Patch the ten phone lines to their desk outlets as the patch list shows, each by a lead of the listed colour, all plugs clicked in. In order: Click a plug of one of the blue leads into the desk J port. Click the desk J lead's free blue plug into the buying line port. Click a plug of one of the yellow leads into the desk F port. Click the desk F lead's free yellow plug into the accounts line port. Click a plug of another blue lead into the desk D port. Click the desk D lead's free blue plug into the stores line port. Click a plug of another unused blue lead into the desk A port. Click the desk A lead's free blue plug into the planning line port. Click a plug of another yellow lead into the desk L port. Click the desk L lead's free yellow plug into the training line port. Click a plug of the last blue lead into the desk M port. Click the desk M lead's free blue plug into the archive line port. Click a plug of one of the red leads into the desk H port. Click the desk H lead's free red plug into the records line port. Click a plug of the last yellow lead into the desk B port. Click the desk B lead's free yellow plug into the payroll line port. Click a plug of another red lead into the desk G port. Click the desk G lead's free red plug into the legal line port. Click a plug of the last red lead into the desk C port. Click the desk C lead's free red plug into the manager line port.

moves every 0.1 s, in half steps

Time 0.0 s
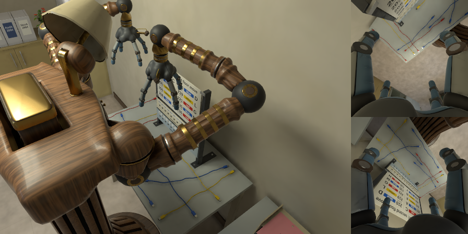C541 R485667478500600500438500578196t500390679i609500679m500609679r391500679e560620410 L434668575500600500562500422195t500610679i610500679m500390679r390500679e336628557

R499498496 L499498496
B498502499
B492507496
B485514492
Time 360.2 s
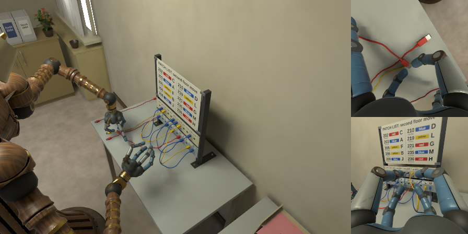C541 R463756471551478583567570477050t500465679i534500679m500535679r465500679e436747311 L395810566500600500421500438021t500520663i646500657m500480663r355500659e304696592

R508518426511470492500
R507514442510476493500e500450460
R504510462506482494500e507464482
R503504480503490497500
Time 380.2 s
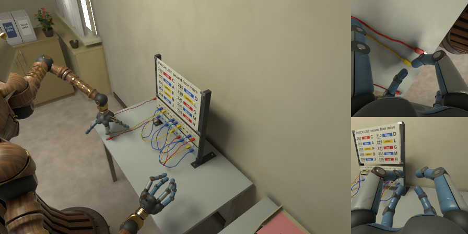C541 R494760423562474574566568468050t500465679i535500679m500534679r465500679e420729284 L382810562500600500524500403020t500520663i640500663m500480663r354500657e294691591

hold
hold
hold
R492498508501498499500 L494510503500496500500
R483498520501496499500 L492522508500494500500
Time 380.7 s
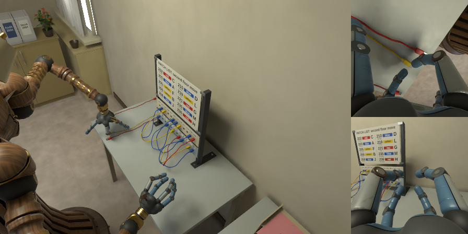C541 R493760424562474574566568469050t500465679i535500679m500534679r465500679e420729284 L382811562500600500525500403020t500520663i640500663m500480663r354500657e294692591

R472498540500492500500 L492530511501494499500
R459498558500488500500e527514527 L490530510501494499500
R443498576501484499500e537520540 L493526504500496500500
R434498592503480500500e540526548 L497520503
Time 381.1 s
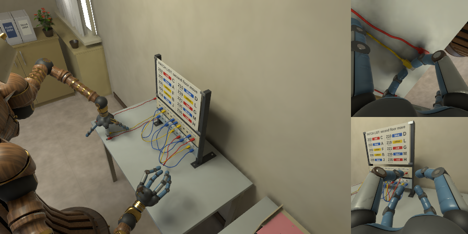C541 R485760437555473579569568475050t500465679i535500679m500534679r465500679e425733290 L380817564500600500529500404020t500520663i640500663m500480663r354500657e292697590

R428498600503478500500e542530557 L500514500
R425498603501478499500e544532564 L499514499t500498500m500502500
R426498605501478499500e545530568 L497514500t500496501m500505500
R425498606501476499500e544530575
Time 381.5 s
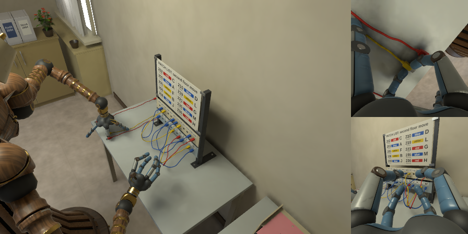C541 R469759461541471586572568488050t500465679i535500679m500534679r465500679e435740303 L380819564501600499529499404014t500515660i640500663m500482663r354500657e292698590

R425500606500476500500e541528578 L499512501t500498503m500505500
R426498605500476500500e541526583 L500508500t500502502m500503498r501500501
R426498605501476499500e538526589 L499498499t500500499i503500498m500509492r506500505
R426498602501478499500e535524595 L499486499t500496496i499500501m500514489r507500506
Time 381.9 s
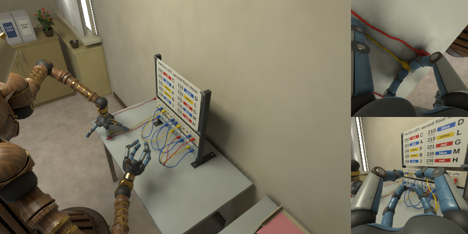C541 R452759485525470592574568502050t500465679i535500679m500534679r465500679e443747322 L380819565501600499529499404011t500514661i640500663m500484663r356500659e292698590

R428498600501478499500e533520598 L500466497t500494495i494500504r508500506
R431496595501478499500e528516596 L499444496t500492495i491500507m500512492r508500506
R439496581500482500500e523510585 L497418497i492500506r508500506e494442500
R452498562500486500500e517504571 L499398496i492500505r508500505e493428499
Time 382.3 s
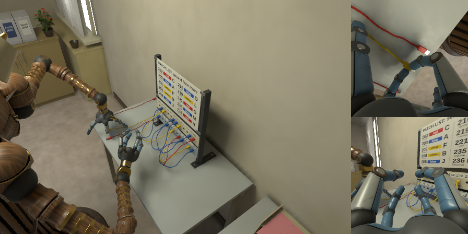C541 R438759507511469595573567514050t500465679i535500679m500534679r465500679e449752342 L380807565500600500529500404009t500513660i633500668m500484662r366500667e291689590

R467498541500490500500 L500388497499500501500i496500502r508500505e494424494
R483498523500494500500 L503382497497500503500i497500502m500513491r508500505e497424492
R494498508 L503374500496500507500i494500503r508500505e496422490
R497498500 L500370503493500510500t500492494r509500505e499424487
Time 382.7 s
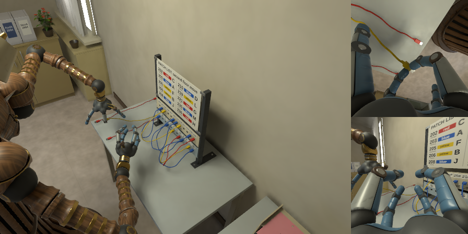C541 R433759514506469595572567518050t500465679i535500679m500534679r465500679e451752349 L380782565498600499529500404009t500513661i627500672m500484662r376500673e288672588

L483374517490500513500e490426482
L463382534489500514500i495500502e475434477
L439402552487500516500i495500502m500513491r502500501e463448475
L421422565487500518500i495500502r502500500
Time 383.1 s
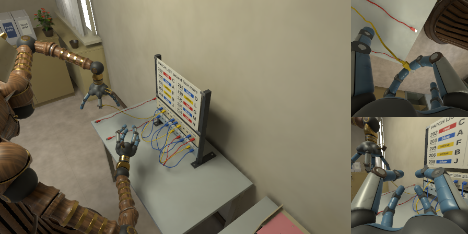C541 R433759514506469595572567518050t500465679i535500679m500534679r465500679e451752349 L375759570490599493529497404009t500513660i620500675m500484663r382500676e281656583

L412434574486498520500
L408440578486498520500i498500501m500513492r502500500
L408444578489500517500e470480482
L407444576490502516500e476478482
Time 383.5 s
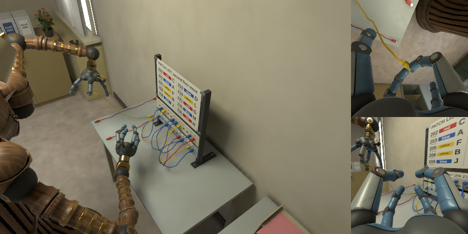C541 R433759514506469595572567518050t500465679i535500679m500534679r465500679e451752349 L353743589476596483530491405009t500513661i616500677m500484663r385500677e271651578

L409442576489506514500e486482486
L426446571489516511500e499488493
L493470527489536506500
L564498482487556501500
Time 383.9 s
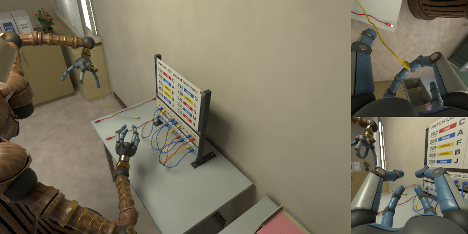C541 R432759514506469595572567518050t500465679i535500679m500534679r465500679e451752349 L340733602467592479518484403009t500513661i616500677m500484664r385500677e269649576

L606516453489564500500
L617524442490562496500e598526541
L615524436493560490500e592524533
L612524436496560487500e588528528
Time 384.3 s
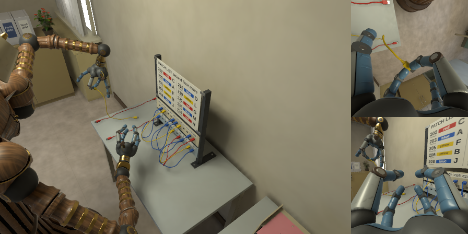C541 R433759514506469595572567518050t500465679i535500679m500534679r465500679e451752349 L365738591462592489470476408009t500513661i616500677m500484664r385500677e289655584

L612524436499560484500e586530524
L613524438500560483500e586528518
L613524438504560482500e586526513
L613524438507560482500e588524508
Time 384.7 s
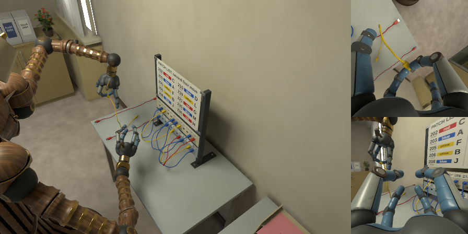C541 R433759514506469595572567518050t500465679i535500679m500534679r465500679e451753349 L390744578471596505429482432009t500513661i616500677m500484664r385500677e308660588

L613524438508562483500e589522504
L613524438510562484500e591520500
L610524438511560486500e593518494
L606522439511558489500e593516489
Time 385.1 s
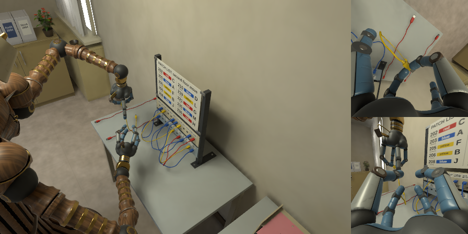C541 R433759514506469595572567518050t500465679i535500679m500534679r465500679e451752349 L416750564487597521404494471009t500513661i616500677m500484664r385500677e329664587

L592520448511550492500e581514487
L574516460510540493500e564512487
L550508473507528493500e545508489
L527504484504516496500
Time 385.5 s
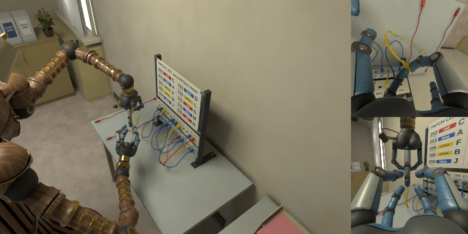C541 R433759514506469595572567518050t500465679i535500679m500534679r465500679e451753349 L433754555499595530400499502009t500513661i616500677m500484664r385500677e344666584

L510502493503506497500
L501500499t500492493m500512492
hold
L499498499499500499500
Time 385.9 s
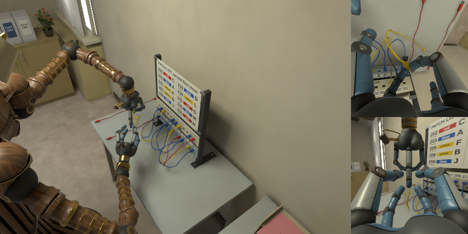C541 R433759514506469595572567518050t500465679i535500679m500534679r465500679e451752349 L434755555501595532400500505009t500513661i616500677m500484664r385500677e345666584

hold
R500498500t500503500i498500500m500498500r502500500 L499498496
R500496511t500505500i495500500m500496500r505500500 L499500487
R500496528t500505500m500496500 L499504479
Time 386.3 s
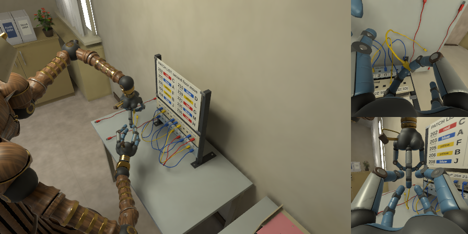C541 R433759515506469595572567518045t500468679i533500679m500533679r467500679e451753350 L434755554502595531400500505009t500513661i616500677m500484664r385500677e345666584

R500494548500498500500t500505500i495500500m500495500r505500500 L497508469
R500494562t500504500i495500500m500495500r505500500e507504564 L497510463
R500504562t500501500i498500500m500498500r502500500e504504566 L497510466
R501512555t500505498i494500497m500494497r506500497 L499506473
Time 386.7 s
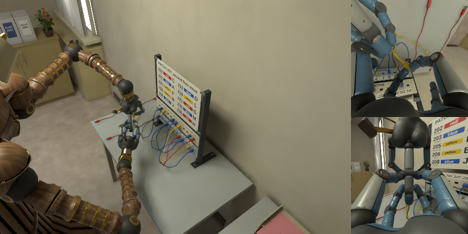C541 R433759528504469595572567519035t500473679i528500679m500528679r472500679e452754363 L434757547502595531400500505009t500513661i615500677m500484664r385500677e349668583

R501510544t500501500i498500500m500498500r502500500 L497500483
R500504534t500503498i495500498m500495498r505500498 L497498492
R499500524t500507497i490500496m500490496r510500496
R499496516t500500501i500500501m500500501r500500501
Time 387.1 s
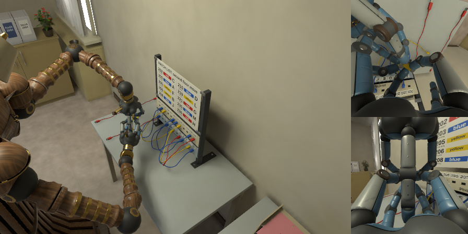C541 R434760537505469595572567519024t500478677i521500676m500521676r479500676e451756371 L434758545502595531400500505009t500513661i615500677m500484664r385500677e350668582

R500496506t500500503i500500503m500501503r500500503 L500498497
Rt500500502i501500503m500501503r499500503
Rt500504500i497500501m500497501r503500501
Rt500506500i495500500m500495500r505500500
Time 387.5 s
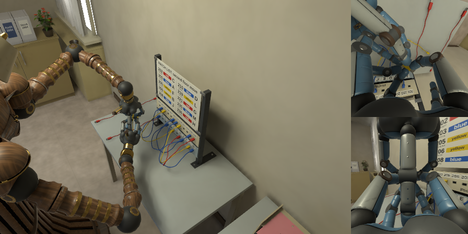C541 R434760538505469595572567518023t500479679i521500679m500521679r479500679e451756372 L434758545502595531400500505009t500513661i615500677m500484664r385500677e350668582

Ri495500500m500495500r505500500
Rt500505500i494500500m500495500r506500500
Rt500505500i494500500m500494500r506500500
Rt500506500i496500500m500494500r501500500
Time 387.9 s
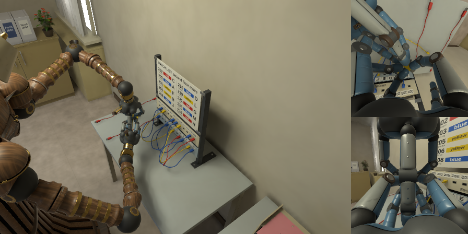C541 R434760538505469595572567518012t500485679i516500680m500516679r484500680e451756372 L434758545502595531400500505009t500513661i615500677m500484664r385500677e350668582

Rt500503498i495500497m500496497r506500497
Rt500504496i490500494m500492494r511500494
Rt500503497i492500495r508500495 Lt500491492
Rt500505498i491500496m500492496r509500496 L499498496497500500500
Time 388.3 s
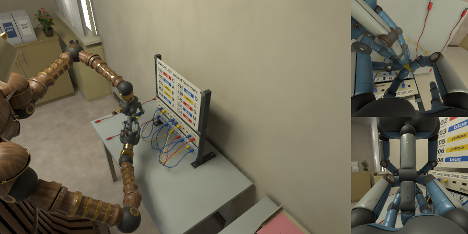C541 R434760538505469595572567518004t500489677i511500677m500512677r488500678e451756372 L434758545502595531400500505009t500513660i615500677m499484664r385500677e350668582

Rt500505498i491500496m500491496r510500495 L500498497487500501500
Rt500505498i490500496m500490496r511500495 L499500499475500500500e472526514
Rt500506497i489500494m500489494r512500493 L499500499460500500500
Rt500507496i488500493m500488493r513500493 L499498499455500500500t500493494m502509494
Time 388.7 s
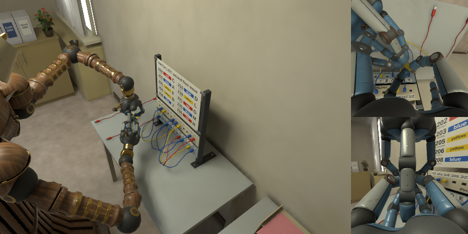C541 R434760537505469595572567518003t500489678i511500678m500512678r488500679e451756371 L434758545501598518400500505009t500513660i615500677m499484664r385500677e343673586

Rt500508495i487500492m500487492r514500492 L499498499460500500500t500498498m501503498
Rt500509495i486500491m500486492r516500491 L500498497470500501500t500501500m501500500
R499496499i485500491m500485491r517500490 L501498496482500501500t500502500m500499500
Rt500510494i484500490m500484490r518500489 L500496497492500500500t500502500m500498500
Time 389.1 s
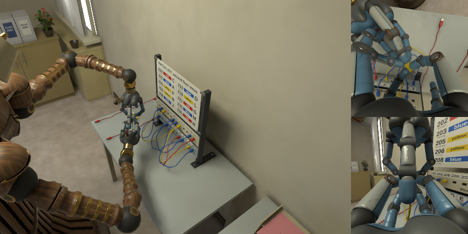C541 R434760538505469595572567518002t500490678i511500678m500511678r488500679e451756372 L434758544499600490400500505011t500514661i615500677m499484664r385500677e337683588

Rt500511493i483500489m500483489r519500488 L499484499t500502500m500497500e501490499
Rt500512493i481500488m500481488r520500487e504492507 L497466500t500504501i507500497m500495500r493500497
Ri480500487r521500486 L494436506t500504501i517500491m501497499r484500492
Rt500513492i479500486m500479487r522500486 L486422517500498500500t500503501i517500490m501499499r479500488
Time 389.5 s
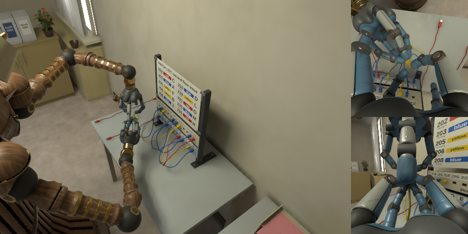C541 R434760538505469595572567518002t500490678i510500678m500511678r488500679e451755372 L434750545500599488400500505019t500518661i623500674m499479664r378500674e335678588

L458470542503496500500t500502501i516500489r481500487
L431530566506494500500t500501501i515500489r487500490e428514513
L417564578506494500500r491500493e414528513
L417572578507494501500i507500495e418534508
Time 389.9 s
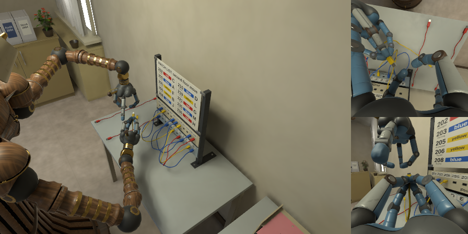C541 R434760538505469595572567518002t500490678i510500678m500511678r488500679e451755372 L421752559501600491400501502021t500520662i643500660m500479663r358500660e320679591

L418572576507494501500r497500498e419534504
L421572574507492501500i501500499r498500499e417534501
R503500503499506501500e501492507 L419570572506492500500i501500499e421534497
R503504514496514501500e473536510 L421570571506494500500e428532493
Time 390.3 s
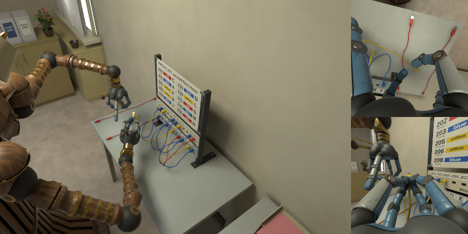C541 R434760538507470595572568517002t500490678i510500678m500511678r488500679e451755373 L404769576500600495400500496021t500520662i644500659m500479663r354500657e300686592

R506504528494524503500e445572516 L431562564507494501500e441528492
R510506535492532506500e439570533 L441550554507494501500e453524493
R513508544487542507500e443552559 L456536538e467516493
R517510554484550510500e431554583 L472524523503498500500
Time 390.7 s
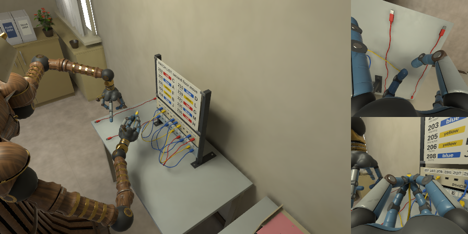C541 R438762547529476593571570496002t500490678i510500678m500511678r488500679e440768380 L391781589500600499400500493021t500520662i644500659m500479663r354500657e288691590

R517516557484550510500e421552596 L484512513
R514520548484544507500 L493504504
R514518542486542508500
R517524540487540507500
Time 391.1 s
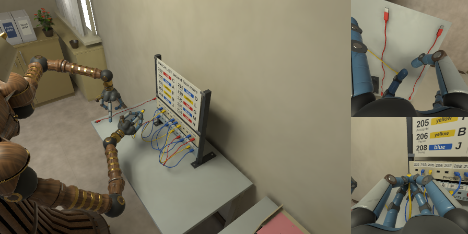C541 R443766558559489580560572466002t500490678i511500678m500511678r488500679e427775401 L389783591500600499400500492021t500520662i644500659m500479663r354500657e286692590

R525544540487540507500e458484602
R535562535489536506500e462478598
R538572524492528506500e465482575
R538572513494520506500e472488554
